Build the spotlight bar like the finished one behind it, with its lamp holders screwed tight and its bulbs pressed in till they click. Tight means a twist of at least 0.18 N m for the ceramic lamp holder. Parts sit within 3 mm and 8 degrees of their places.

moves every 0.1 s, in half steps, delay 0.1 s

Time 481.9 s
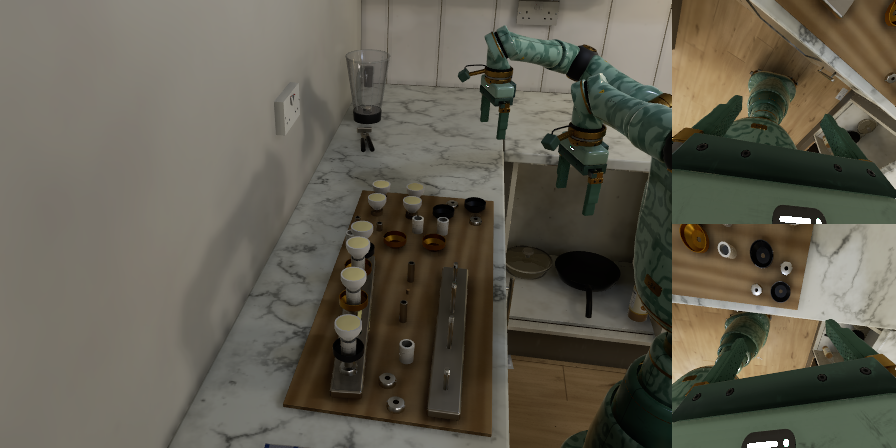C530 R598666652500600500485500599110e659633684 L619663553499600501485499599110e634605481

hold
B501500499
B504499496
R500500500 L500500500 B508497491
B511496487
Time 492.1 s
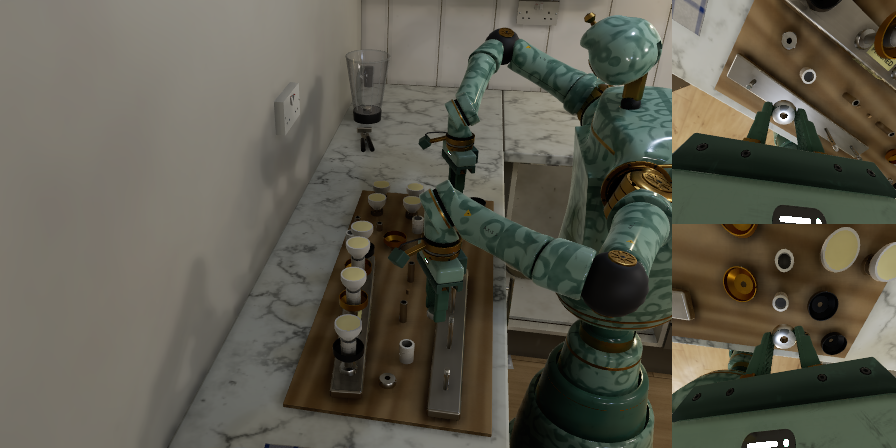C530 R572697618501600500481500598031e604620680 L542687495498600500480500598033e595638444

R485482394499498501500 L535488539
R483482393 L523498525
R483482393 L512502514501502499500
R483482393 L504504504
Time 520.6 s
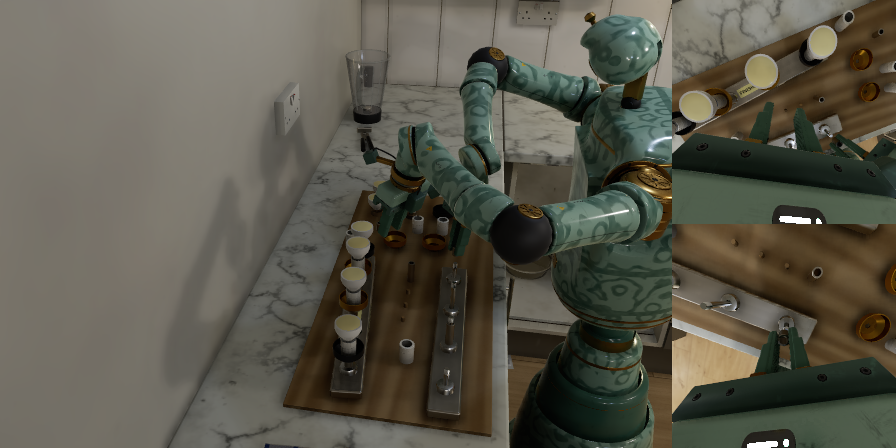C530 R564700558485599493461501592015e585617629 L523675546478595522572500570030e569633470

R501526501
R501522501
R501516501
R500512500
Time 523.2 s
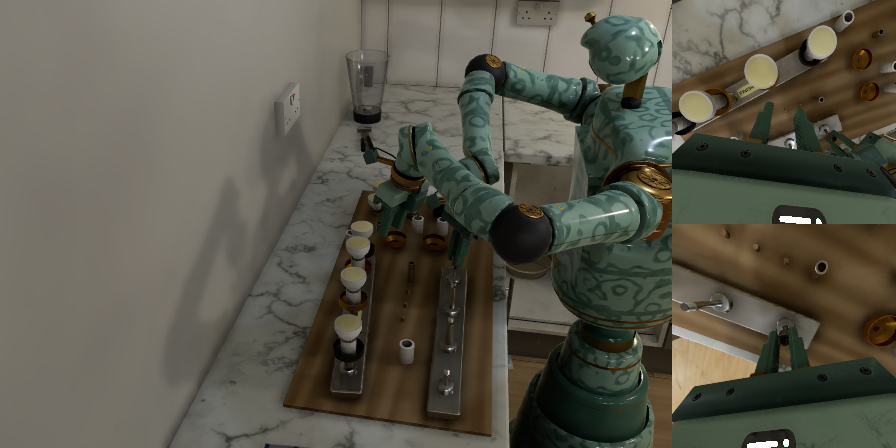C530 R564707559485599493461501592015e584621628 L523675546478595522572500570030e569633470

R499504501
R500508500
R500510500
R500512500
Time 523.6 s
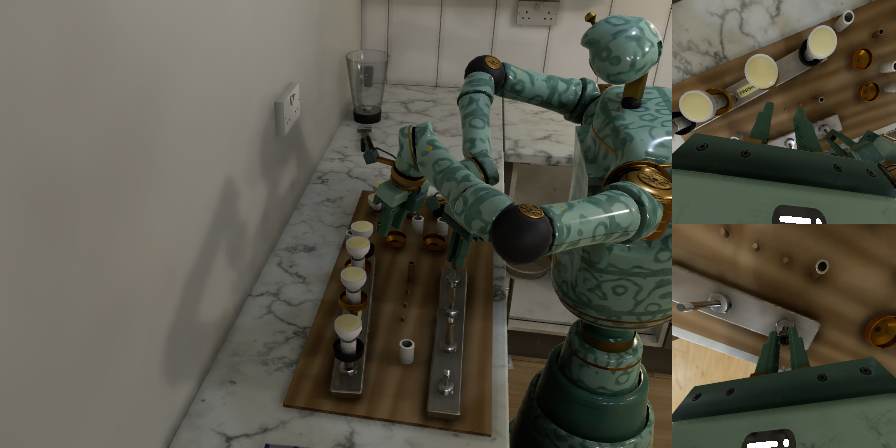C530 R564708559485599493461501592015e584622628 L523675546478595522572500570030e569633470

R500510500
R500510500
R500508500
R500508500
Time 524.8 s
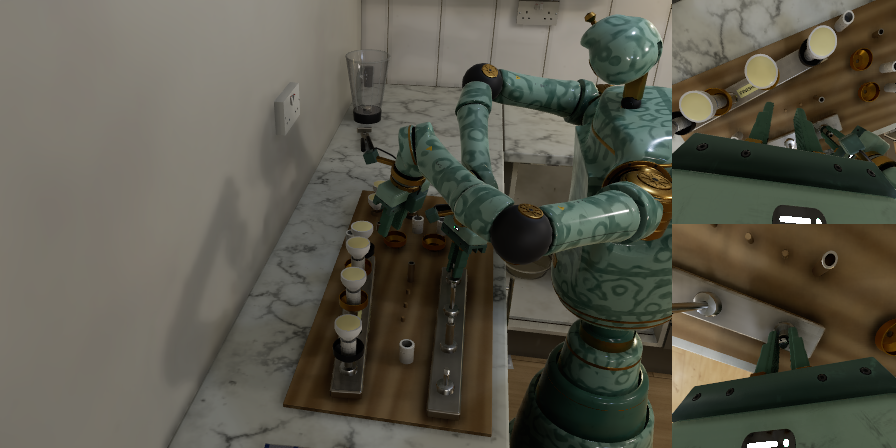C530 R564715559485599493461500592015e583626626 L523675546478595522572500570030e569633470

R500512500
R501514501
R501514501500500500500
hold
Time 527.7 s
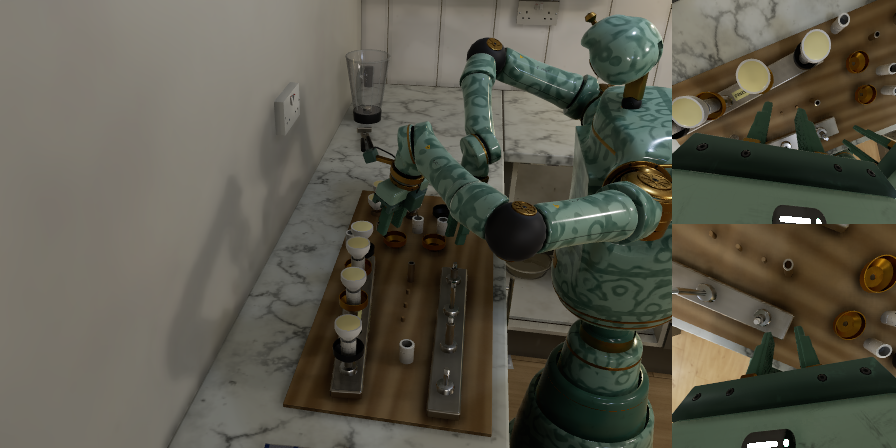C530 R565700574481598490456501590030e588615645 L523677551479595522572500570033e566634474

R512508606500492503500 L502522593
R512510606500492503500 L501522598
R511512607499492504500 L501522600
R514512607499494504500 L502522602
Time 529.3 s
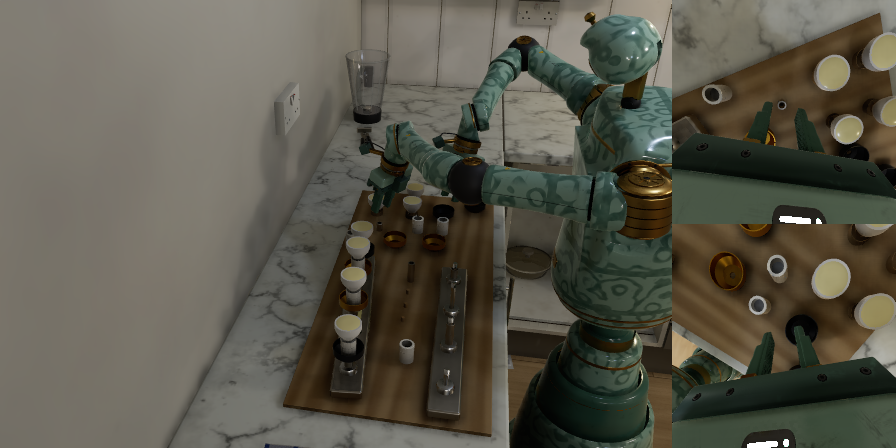C530 R571707633476595482443501582030e625630699 L525707627480595522572500570033e565651548

L499514499
L501508499
hold
hold
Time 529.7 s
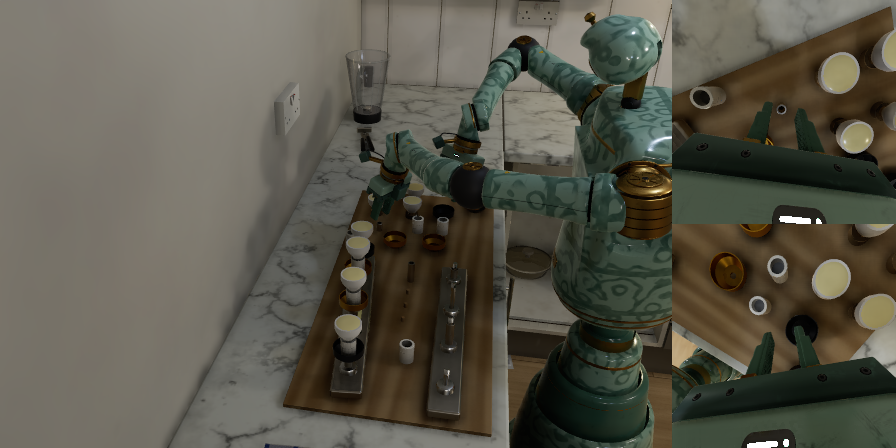C530 R571707633476595482443501582030e625630699 L525713627479595522572500570033e566653549

hold
hold
L499518499
L497536497
L499538499
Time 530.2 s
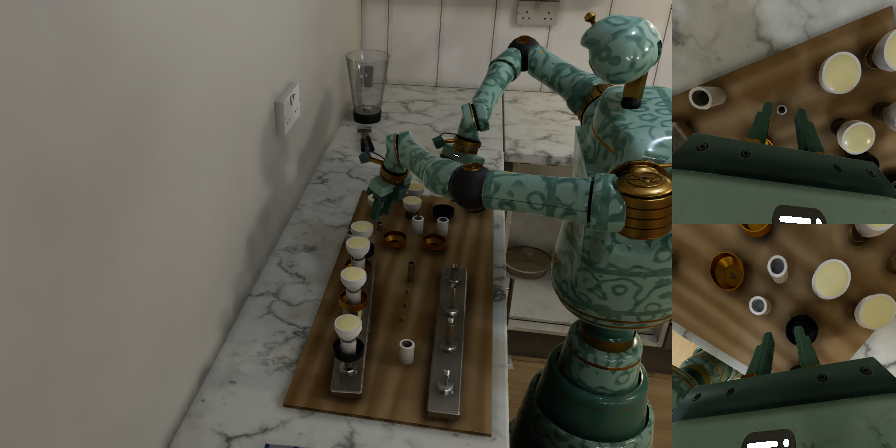C530 R571707633476595482443501582030e625630699 L524714627479595522572500570033e566654549

L500528500
L501516499
L501508499
hold
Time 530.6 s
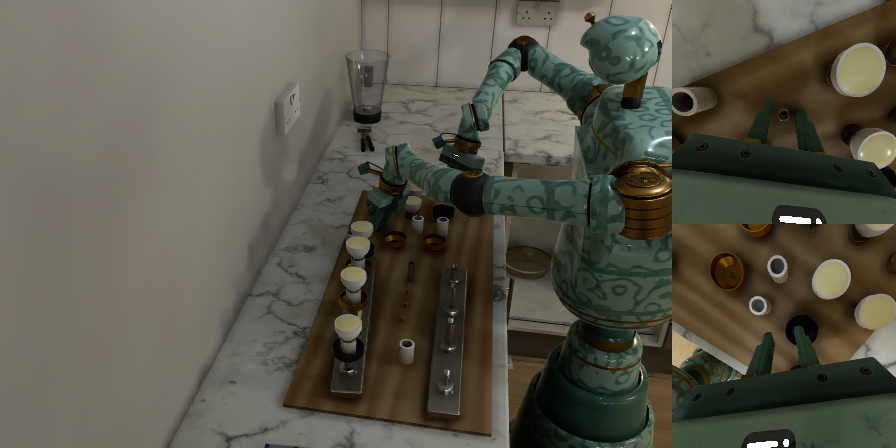C530 R571707633476595482443501582030e625630699 L524721627479595522572500570033e567658550

hold
L500498500500500500467
hold
L501500499
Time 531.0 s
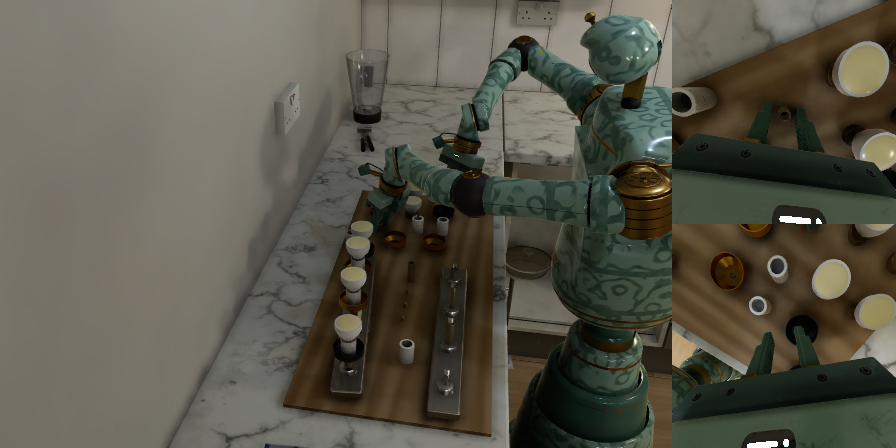C530 R571707633476595482443501582030e625630699 L524722627479595522572500570021e567658550

hold
hold
hold
L501476499500496500500e494480497
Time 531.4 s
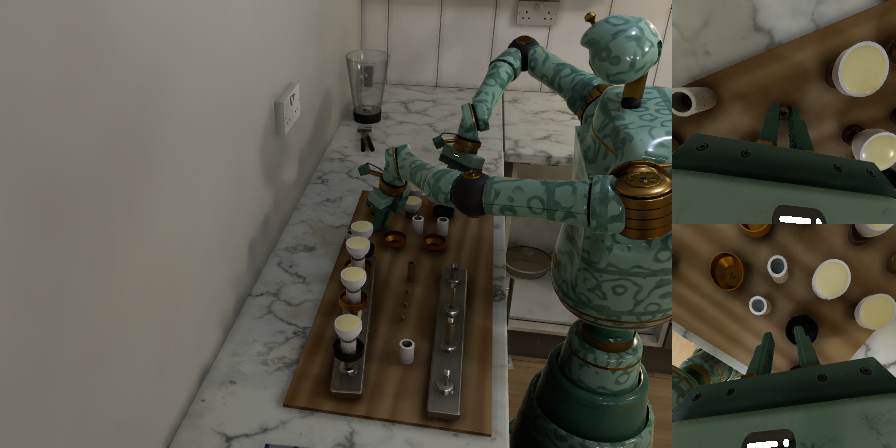C530 R571707633476595482443501582030e625630699 L524721627479595522572500570015e567658550

L501450493500494500500e486464489
L502432477500492500500
L506426459500488500500
L510432435500486500500
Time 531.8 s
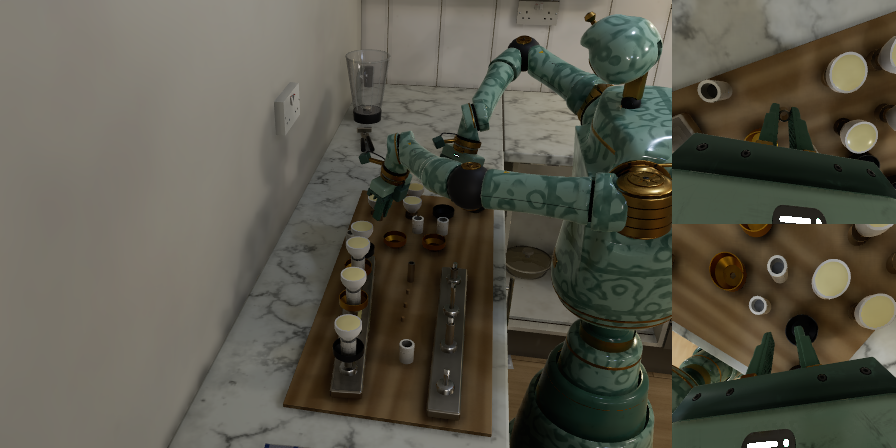C530 R571707633476595482443501582030e625630699 L524710624477595521568500573015e564652546

L512448415499486499500
L515466401500486497500
L516480396500484497500
L516488394499484499500
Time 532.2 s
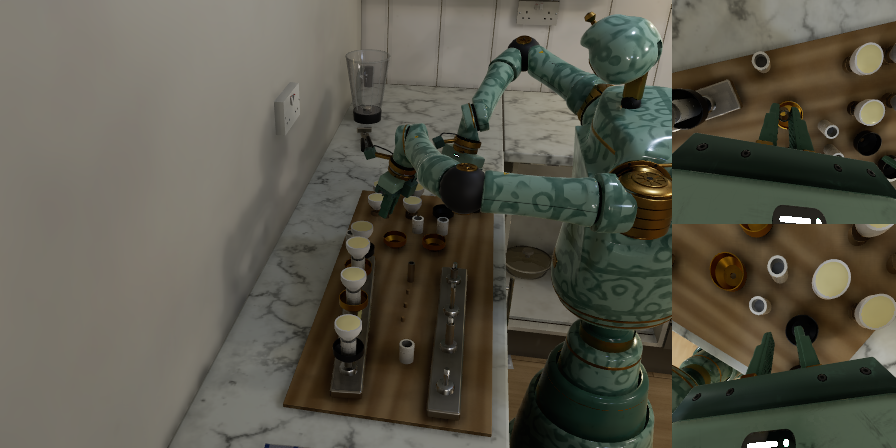C530 R571707633476595482443501582030e625630699 L527700605475595519559499580015e557643526

L516492394499486499500e498474404
L516494394499486499500
L517494395500484497500
L517494395500484497500
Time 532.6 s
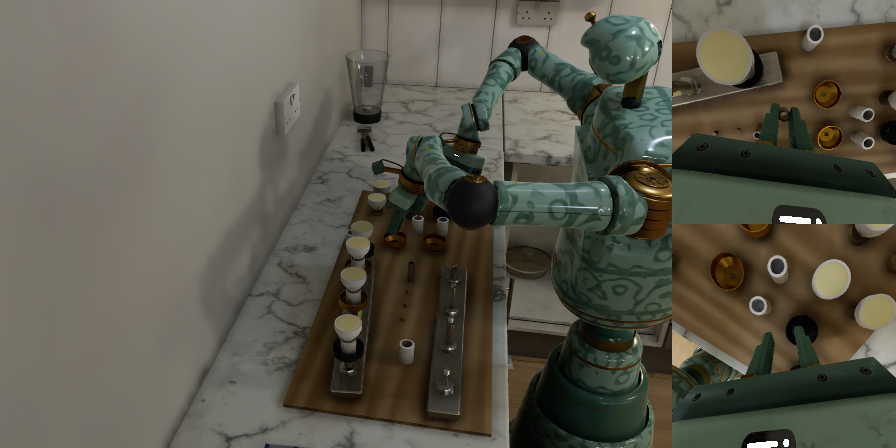C530 R571707633476595482443501582030e625630699 L530698582473595516550499587015e556638504

L515494395499484499500
L515494395499486499500
L516494394499486499500
L516494394499484499500
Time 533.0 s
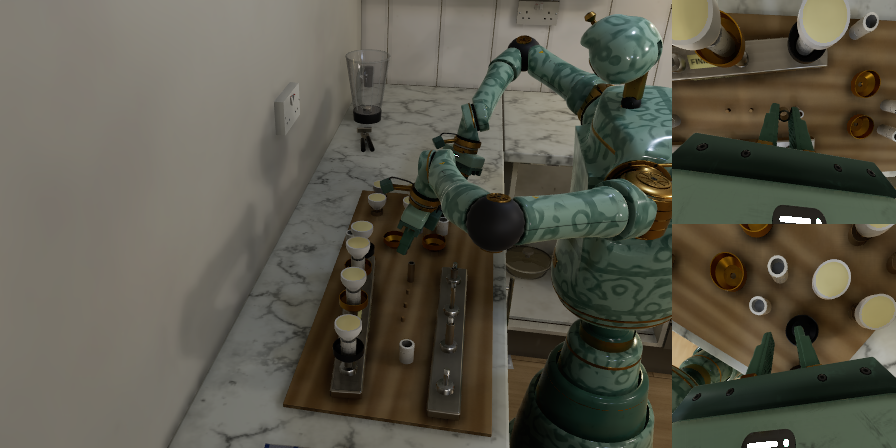C530 R571707633476595482443501582030e625630699 L533697561472595514541499591015e562636483

L516494396499484499500
L516494396499486499500
L516494394499486499500
L516494394500484500500
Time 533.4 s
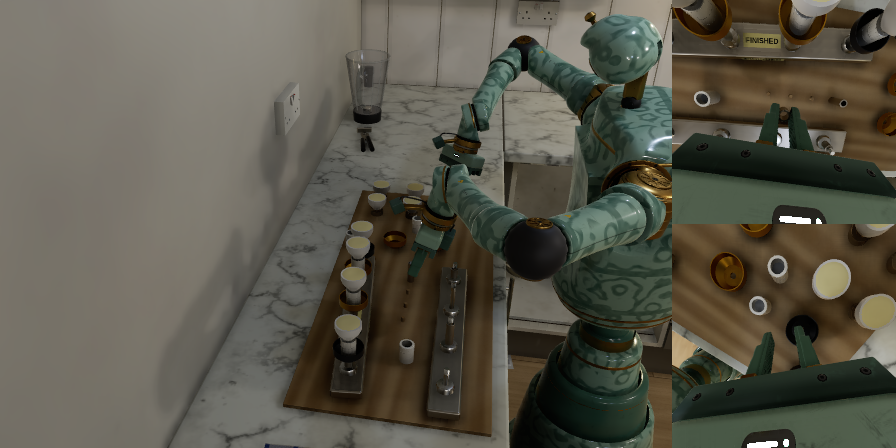C530 R571707633476595482443501582030e625630699 L536696535471595510529499596015e573636463

L516494396500484500500
L516494396499484499500
L515494395499484499500
L515496395500486500500
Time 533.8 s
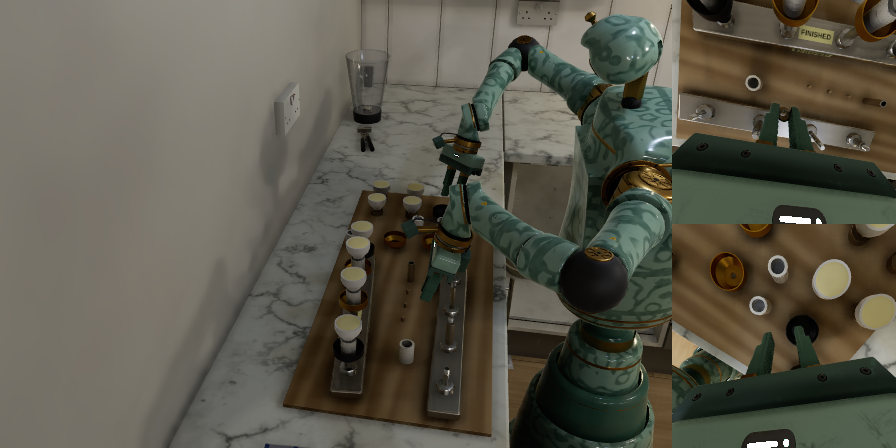C530 R571707633476595482443501582030e625630699 L540694512470595507518498598015e590639447

L516496394500486500500
L515498395499484499500
L513502399499484499500
L514510413499488499500
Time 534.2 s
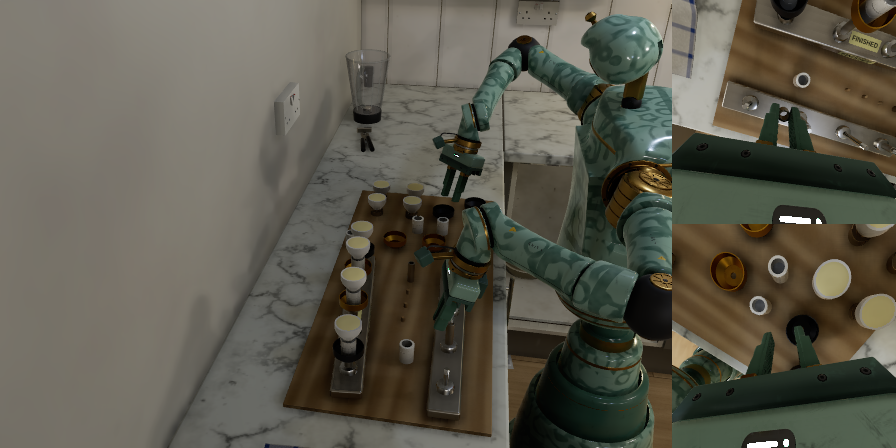C530 R571707633476595482443501582030e625630699 L543694489470595504506498600015e609644437

L511516433500490500500
L505518457499492501500
L502518477
L503516491500498500500
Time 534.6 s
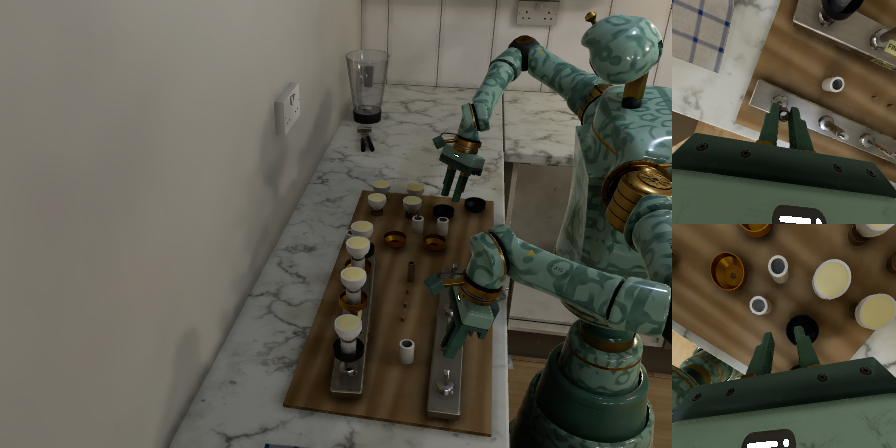C530 R571707633476595482443501582030e625630699 L544698476470595501500498600015e621646434

L501510499500498500500
hold
L500500500
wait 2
L499508501
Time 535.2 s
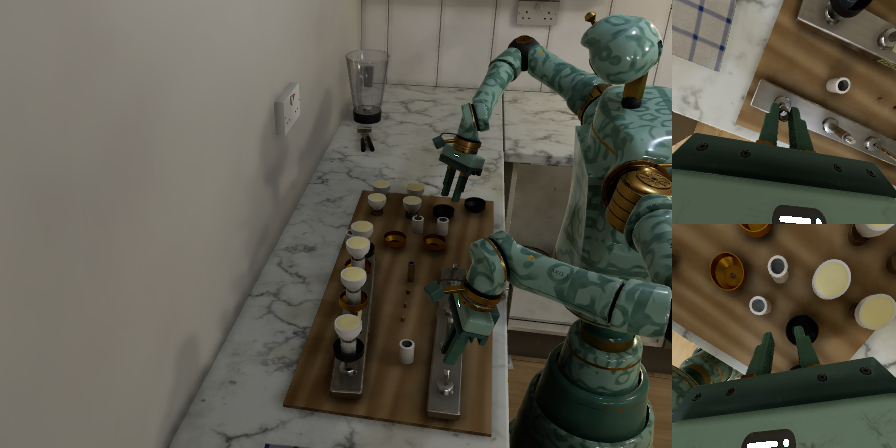C530 R571707633476595482443501582030e625630699 L544700475470595501499499600015e622647434

L499516501499502501500
L499520501e499506501
L500520500e499506501
L500516500e499502501
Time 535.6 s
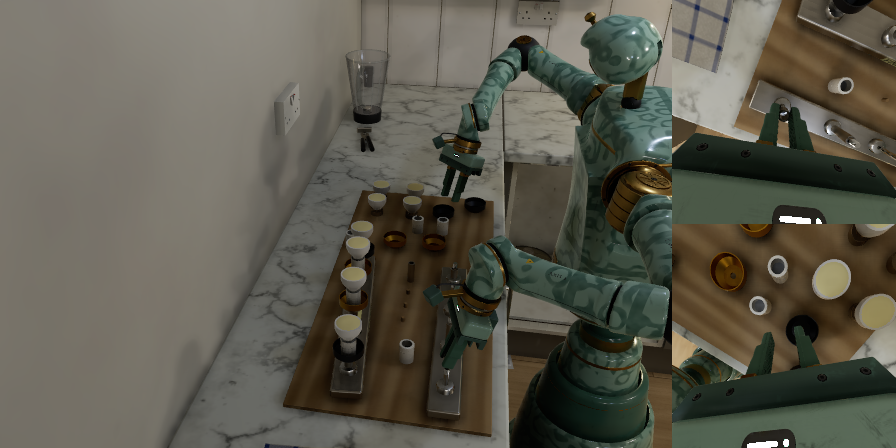C530 R571707633476595482443501582030e625630699 L544703476469595501500499600015e621647434

L500512500e499500501
Le499502501
hold
hold
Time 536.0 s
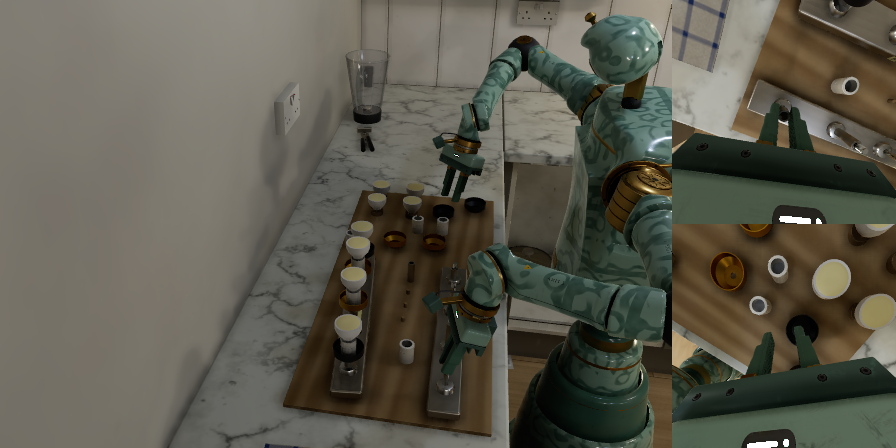C530 R571707633476595482443501582030e625630699 L544706476469595501500499600015e621647434

L500516500
L500532500
L500534500
L500528500
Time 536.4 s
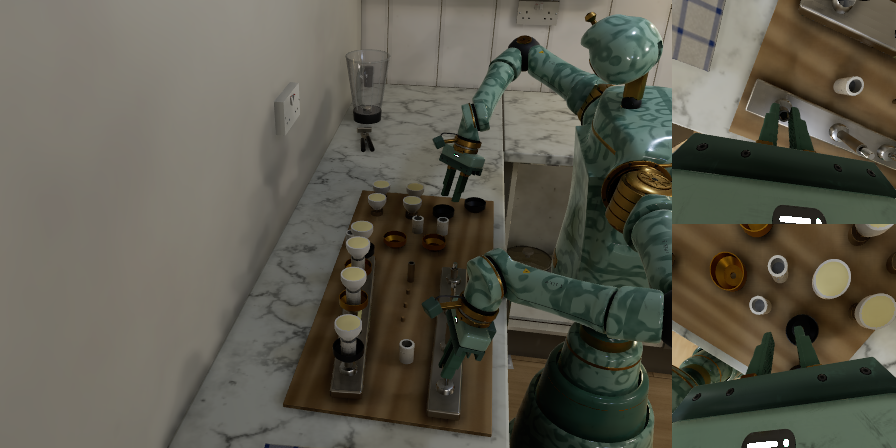C530 R571707633476595482443501582030e625630699 L544709476469595501500499600015e620648434

L500518500
L501508499500500500515
hold
hold
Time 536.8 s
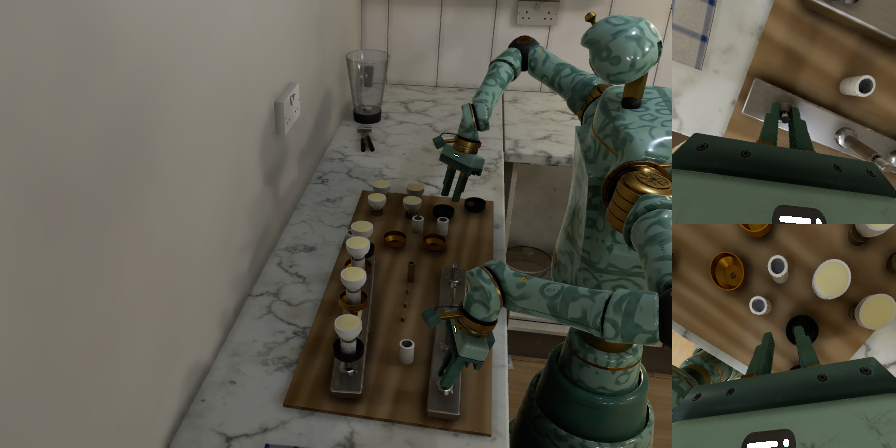C530 R571707633476595482443501582030e625630699 L544714476469595501500499600026e620648434

hold
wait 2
R488498478500500500503 L501476501
R475496451 L500452503499504499500
R467494430 L497448509500516494500
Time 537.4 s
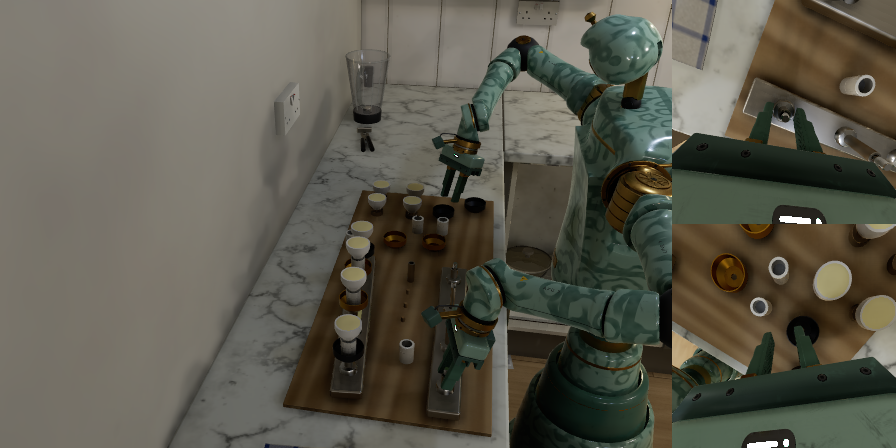C530 R571707633476595482444501583030e622630698 L544713476469595500500499600030e620647434

R461492416e421476435 L495454517500526492500
R457492409 L491468533498532490500
R454492403 L486484547497534489500
R452492402 L486494547498530490500
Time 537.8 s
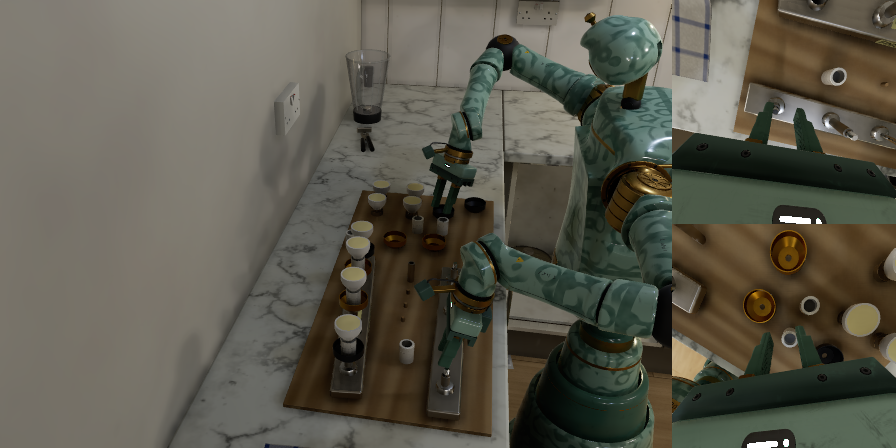C530 R562705614476596483444501583033e605625684 L543702480475597504517500599030e616646435

R455492402 L487500540498526493500
R455490402 L494504527497518494500
R455490402 L498504517498512496500
R455494402 L499502507
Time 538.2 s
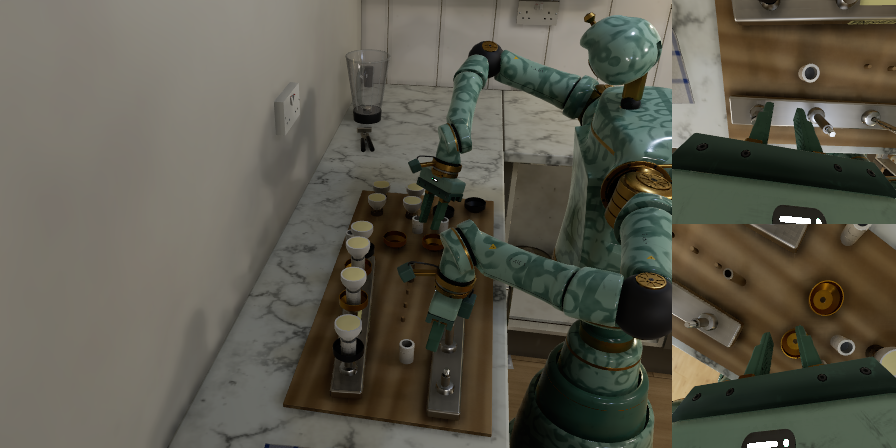C530 R551704592477596483444501583033e591624664 L540702489482598506536500593030e606644438

R455498405
R463502420
R472508440
R479512464
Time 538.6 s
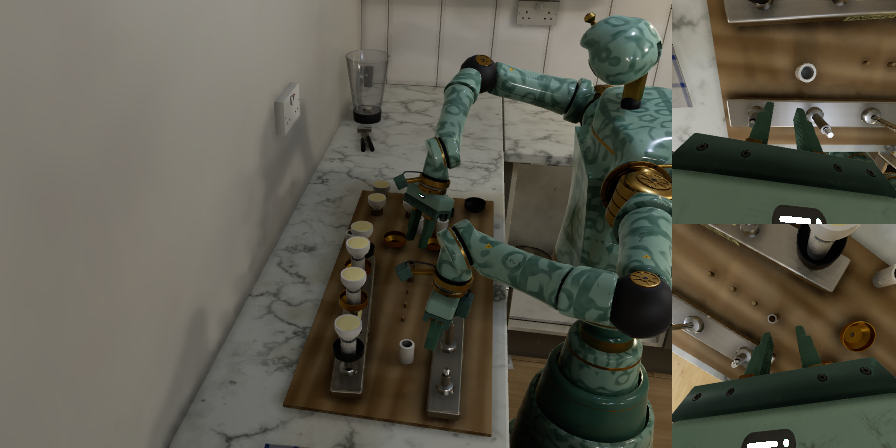C530 R542704571477596483443501582033e583628644 L540702490483598507538500592030e605644439

R490514482
R496510496
R500504500
hold
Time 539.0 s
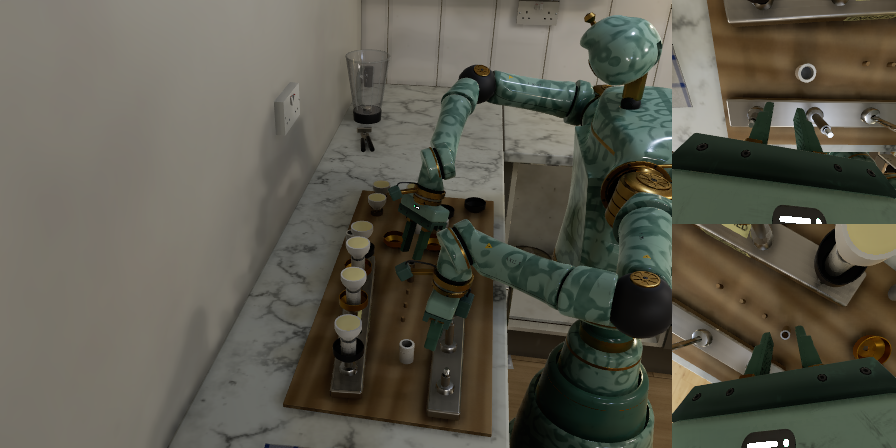C530 R540707566476596482443501582033e582631638 L540702490483598507538500592030e605644439

hold
R501524501
R501548501500498500500
R501548501
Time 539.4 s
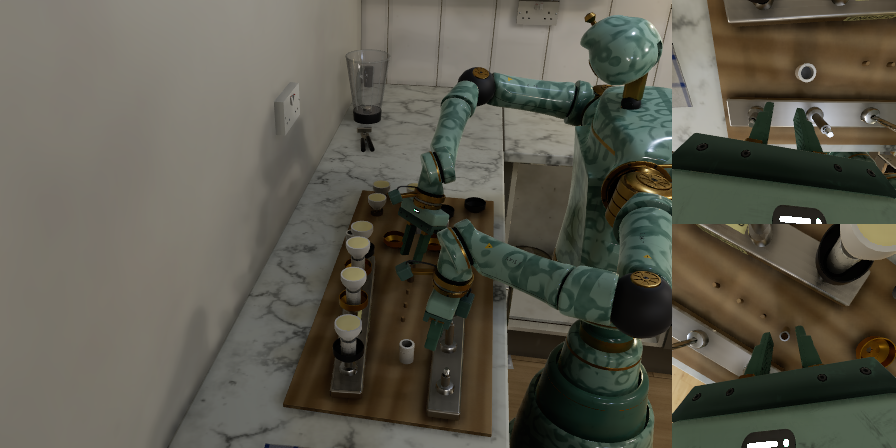C530 R540711566476595482443501582033e582632638 L540702490483598507538500592030e605644439

R501536501
R500522500e500504494
R500510500e500498494
Re500498497
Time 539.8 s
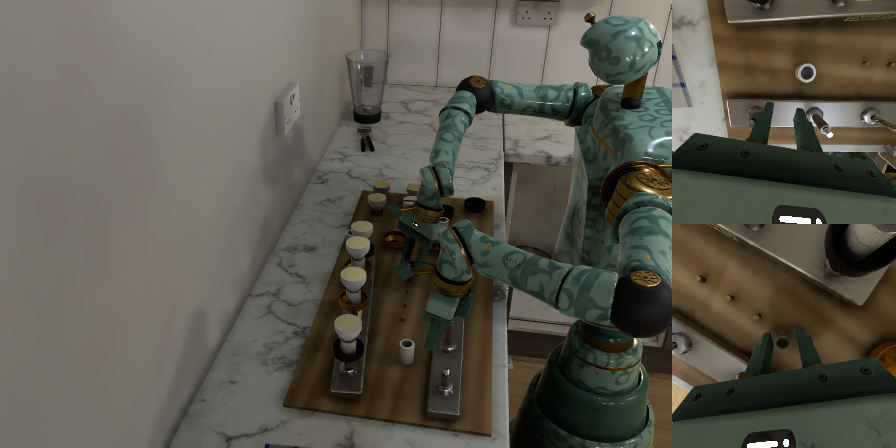C530 R540718566476595482443501582033e581637637 L540702490483598507538500592030e605644439

hold
hold
R501498501501500501467
hold
R500500500500500500500
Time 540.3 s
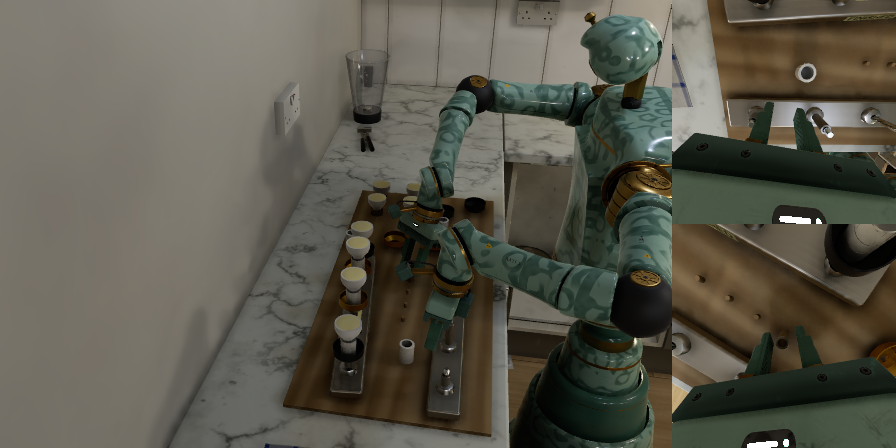C530 R540718566476595482443501582024e581636637 L540702490483598507538500592030e605644439

hold
hold
hold
R501478501
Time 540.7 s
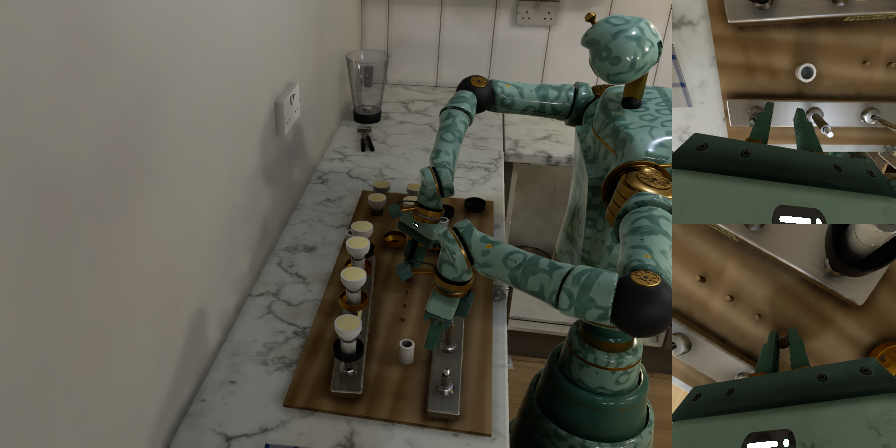C530 R540718566476595482443501582015e581637637 L540702490483598507538500592030e605644439

R501452499
R505432491500492500500
R512422478500484500500
R522422460500480500500
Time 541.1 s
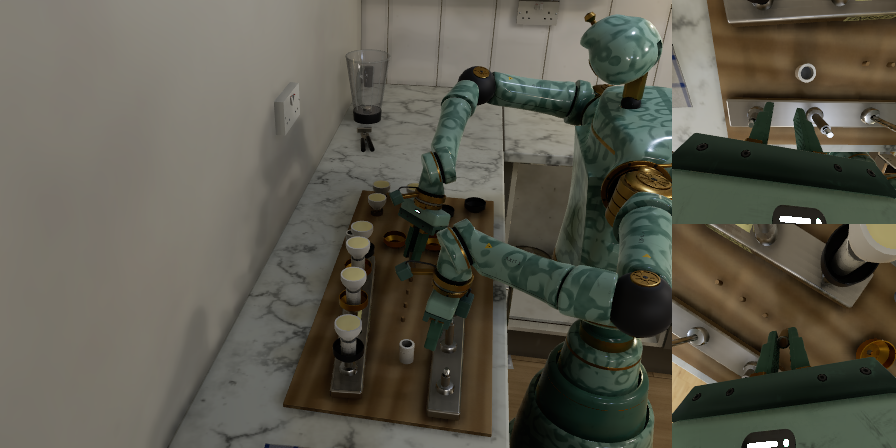C530 R540707564476595481439501580015e582631638 L540702490483598507538500592030e605644439

R531432441500478500500
R537444427500478500500
R539456421500478500500
R542464418500480500500
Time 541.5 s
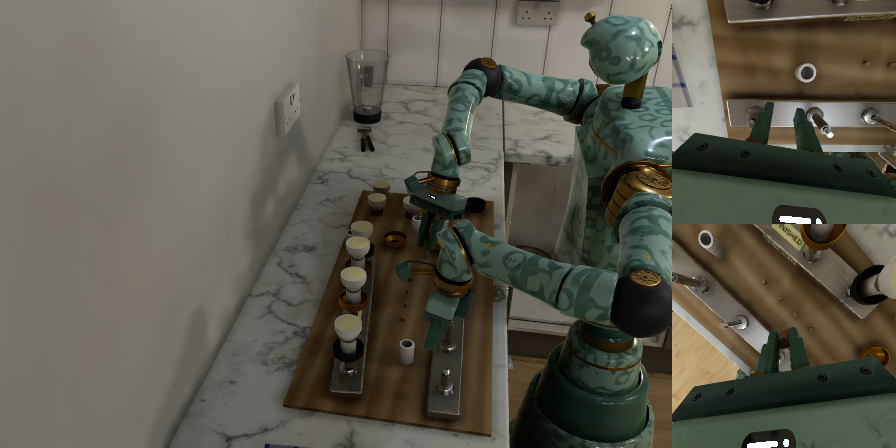C530 R547693551480595478427500568015e583625632 L540702490483598507538500592030e605644439

R542468418500480500500
R537478430500482500500
R528486444499486501500
R520494461499490501500
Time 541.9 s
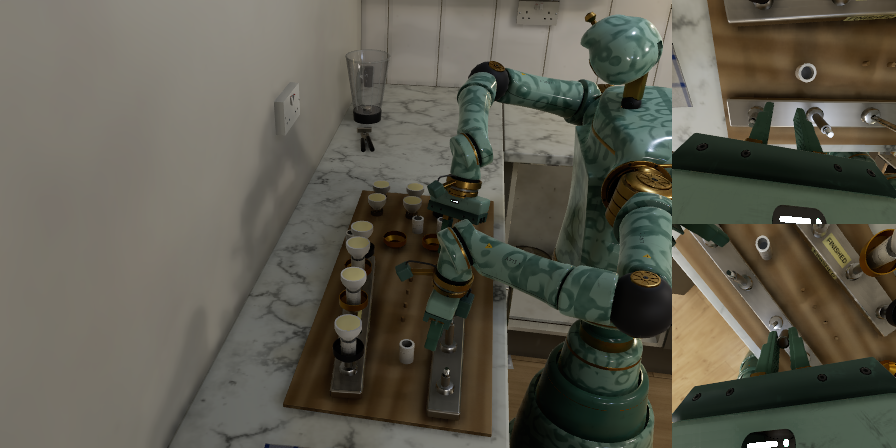C530 R556687534483596476418500557015e584623619 L540702490483598507538500592030e605644439

R514502474499494501500
R507506487499496499500
R501506499
R501504501
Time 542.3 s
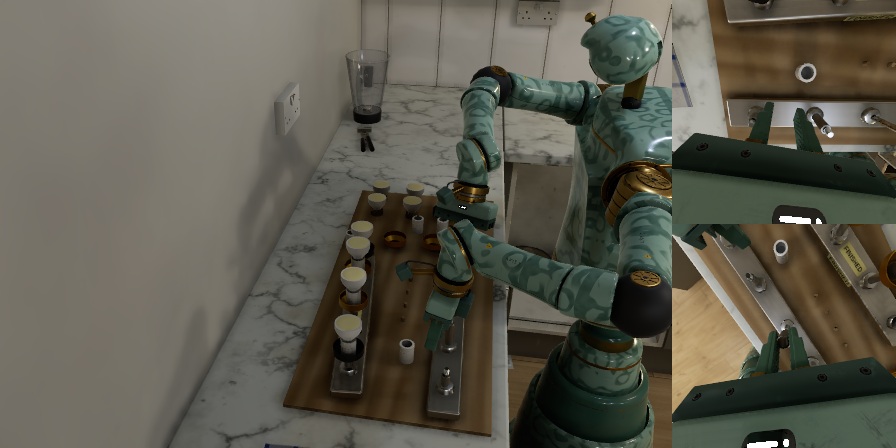C530 R558688529484595474416501553015e585624614 L540702490483598507538500592030e605644439

hold
hold
hold
hold
R499512501
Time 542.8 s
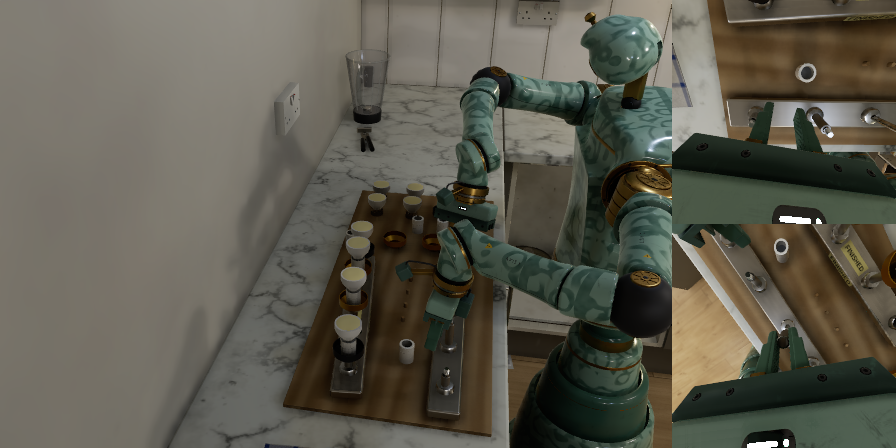C530 R558688530485595474416501553015e584625614 L540702490483598507538500592030e605644439

R499522501
R500524500
R501522501
R503518500
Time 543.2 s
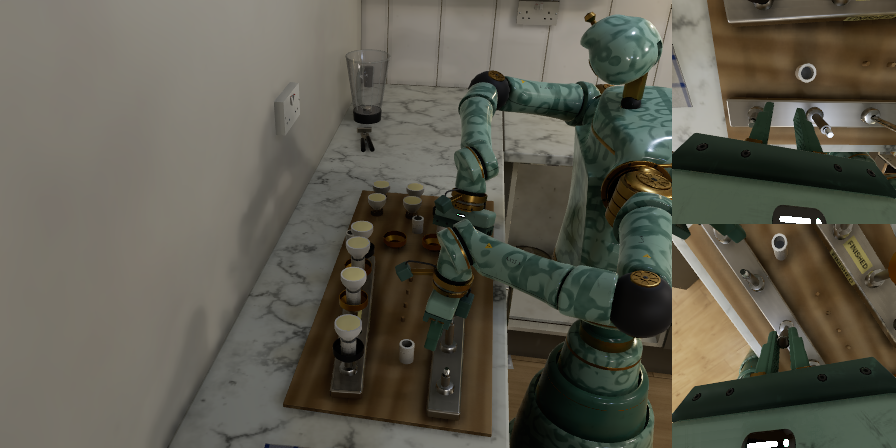C530 R558693530485595474416501553015e584627614 L540702490483598507538500592030e605644439

R500512500
R500506500501500501500
R501502501
hold
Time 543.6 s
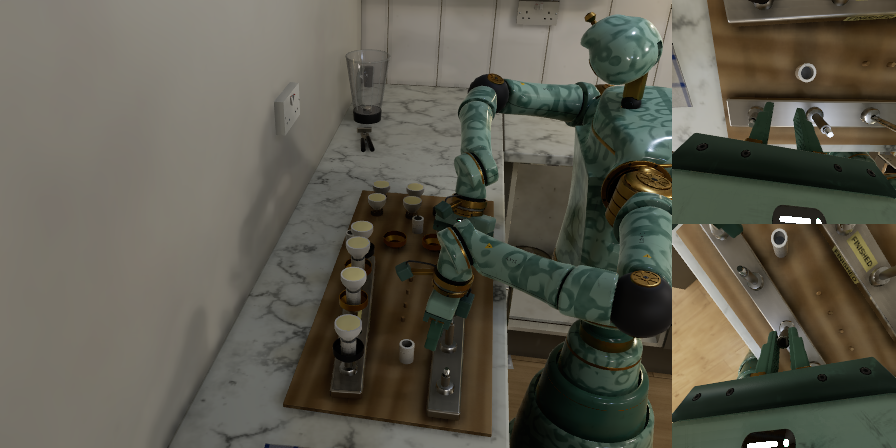C530 R558695530484595475415500553015e584629614 L540702490483598507538500592030e605644439

hold
R500516500
R500534500
R499546501
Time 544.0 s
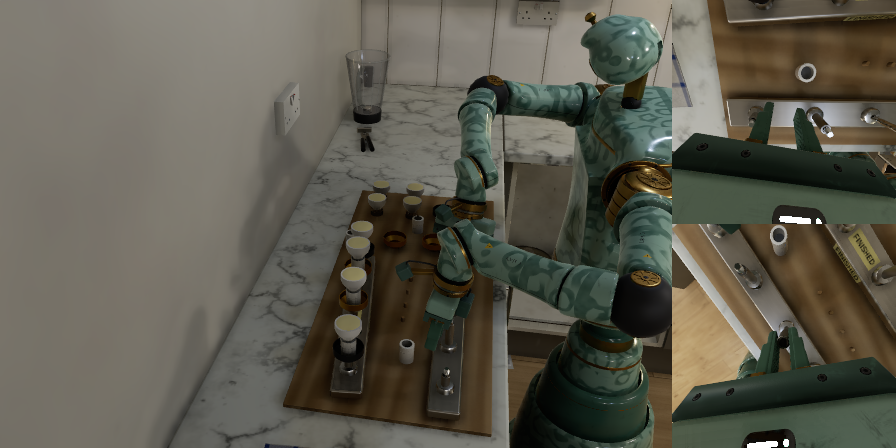C530 R558697530484595474416500554015e583629613 L540702490483598507538500592030e605644439

R499570501e497532494
R497570500
R499534501
R500518500
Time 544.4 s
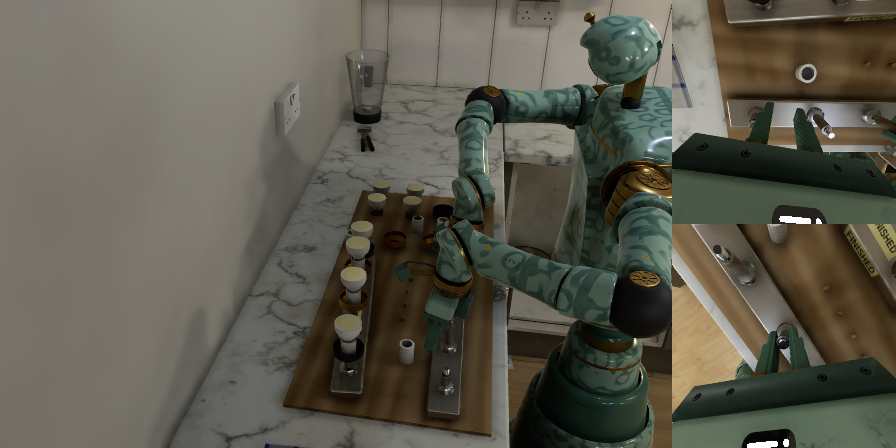C530 R558708530485595475415501553015e583635613 L540702490483598507538500592030e605644439

R499510501500500500515
R499502501500500500500
R500498500
hold
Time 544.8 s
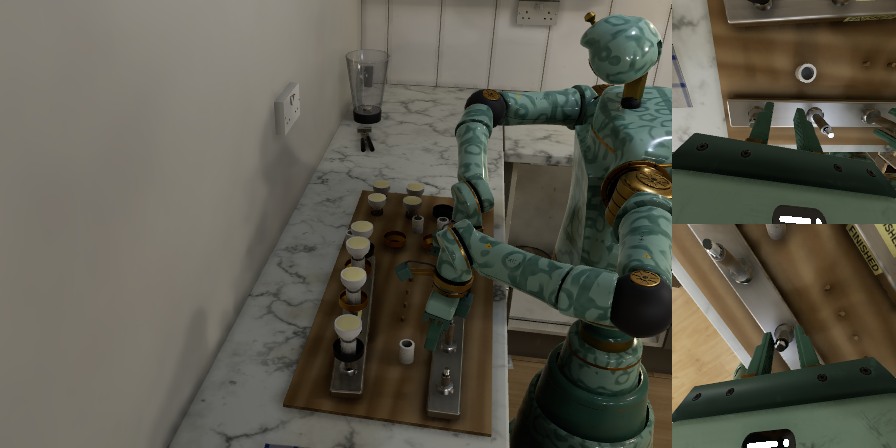C530 R558710530484595475415500553030e583637612 L540702490483598507538500592030e605644439

hold
hold
R501472501
R503446506 L502498504500500500540
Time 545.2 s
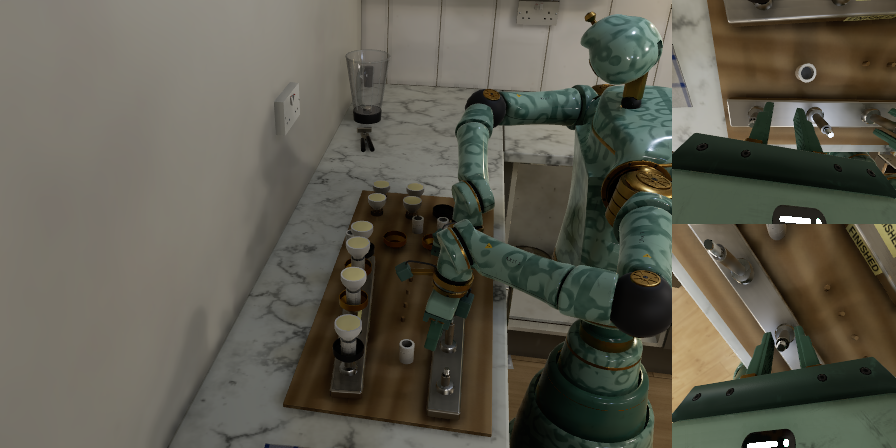C530 R558709530484595475415500553030e583637612 L540702490483598507538500592030e605644439

R509436528 L499494521500500500540
R517440558501500499540 L498492542500500500533
R523460586503500497540 L496494571
R529482600503500497540 L494498591e433480535
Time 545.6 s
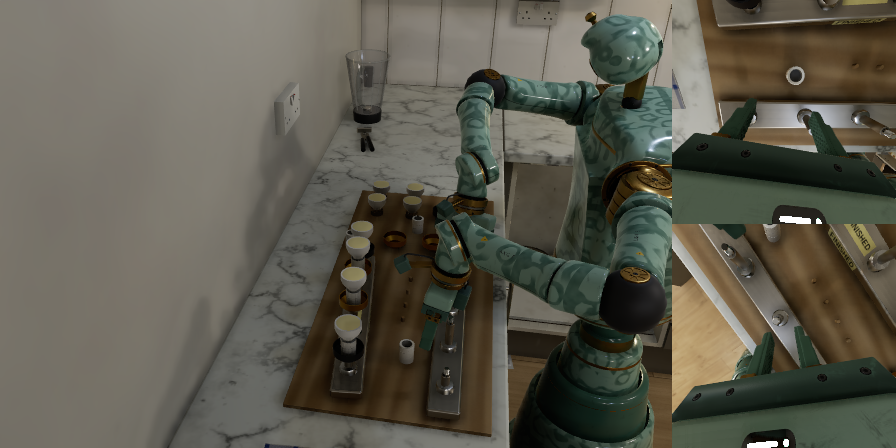C530 R560696538484596475415500553030e583628620 L539701496483598507538500592074e601643440

R529498605504500498540 L494500602e423476548
R531508607504500498540 L494500605e422478556
R532512608503500497533e519488599 L495502606
R531514610503500497500e526488597 L494500608
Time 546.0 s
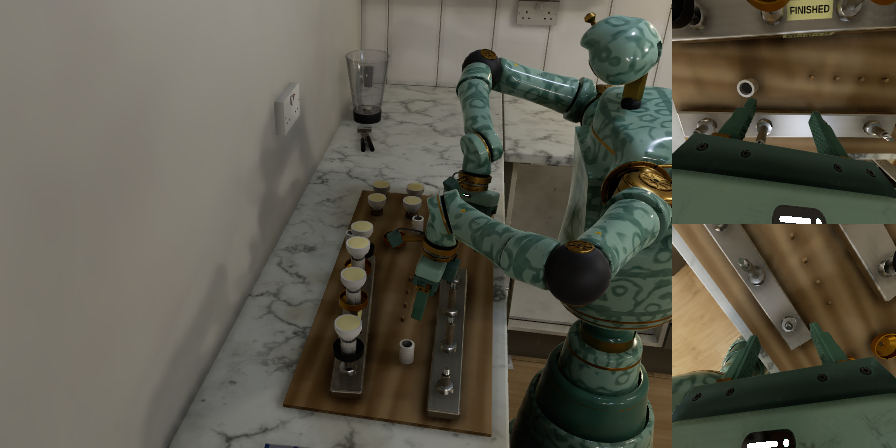C530 R567696561485596477416500554070e584622641 L538702519484598507538500592074e585639451

R532512608503500497500e532494594 L494498608
R534514607506500497500e536502593 L494500608
R532514608506500497500 L491500608
R532514608 L493502606
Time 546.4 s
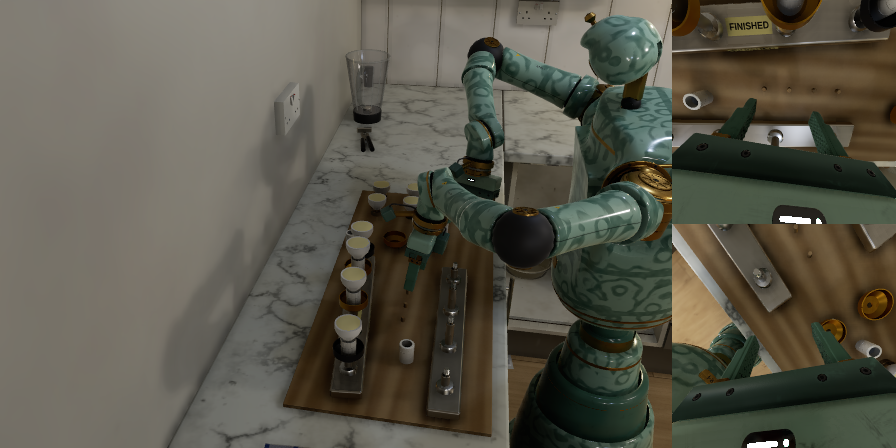C530 R573699585486597479416500554074e591621662 L537702543484598507538500592074e569634469

R532512608503500497500 L494500608
R534512610504500496500 L494500608
R534514610506500497500 L493500606
R532514608506500497500 L491500608
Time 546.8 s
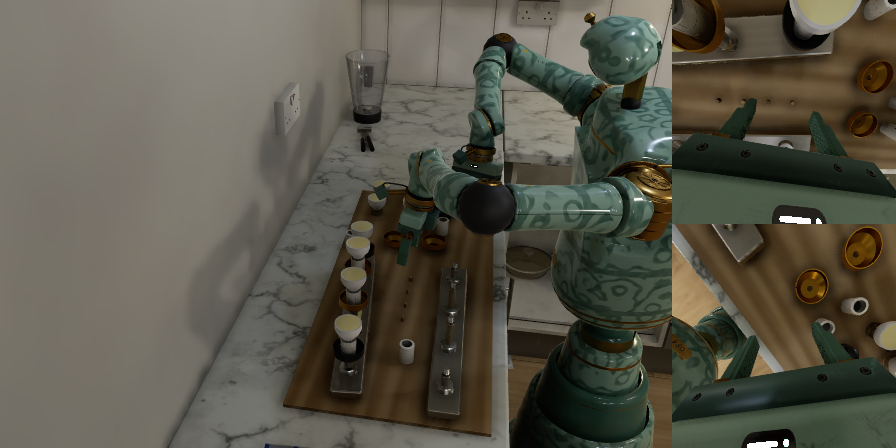C530 R580701609488597480416500554074e605624683 L535702567484598507538500592074e559633491

R534514607 L493502609
R534516607504500496500 L494504608
R534520607 L493510606
R532524603506500497500 L491518602
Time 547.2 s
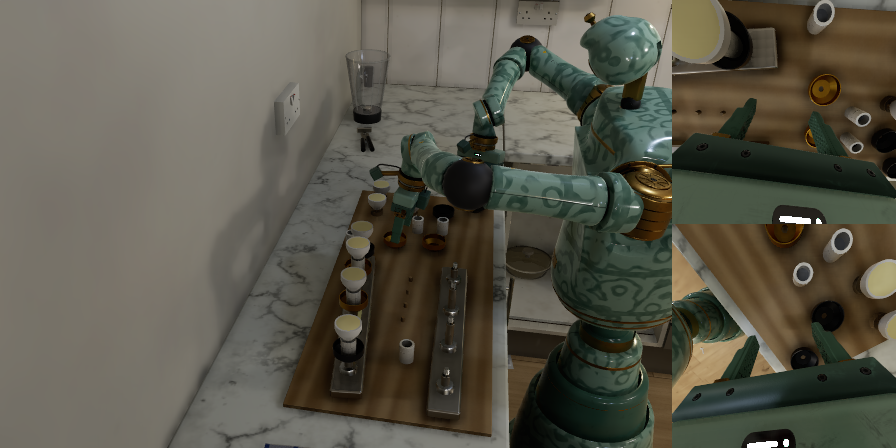C530 R586704632489598482416500554074e627631700 L534703592484599507538499592074e556634515

R527530584 L492528581
R520534563 L494534555
R512530536503500497500 L496530527
R506524514 L497524509
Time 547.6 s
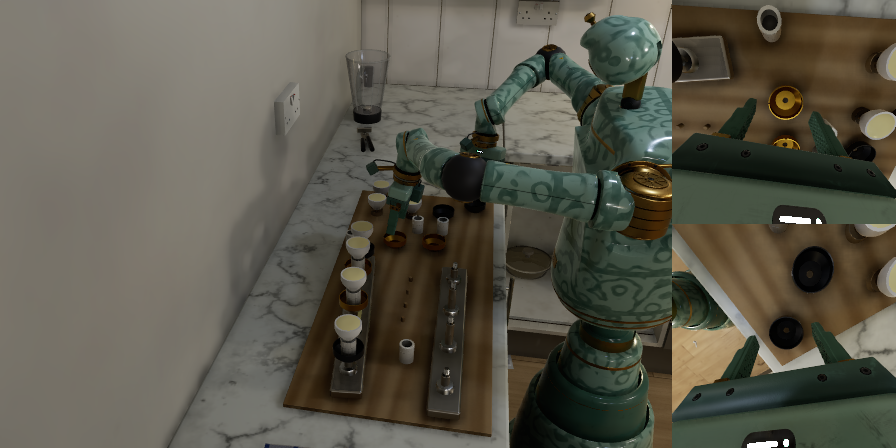C530 R591711649490598484416500554074e646639707 L533710608484599507538499592074e559641534

R502516504 L497516500
L497508497
hold
R501500499
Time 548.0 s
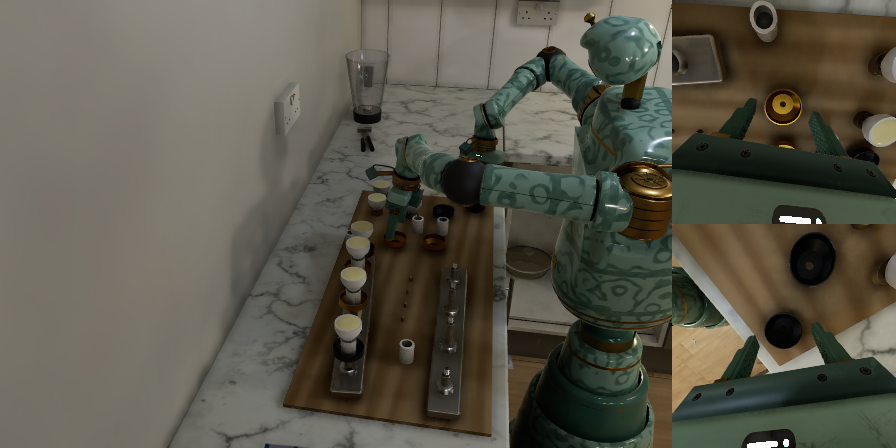C530 R591713650491598485416500554074e647640707 L533713609484598508538499592074e559644535

hold
hold
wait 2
R501520499 L500520500499500501500
R501540499 L500540500
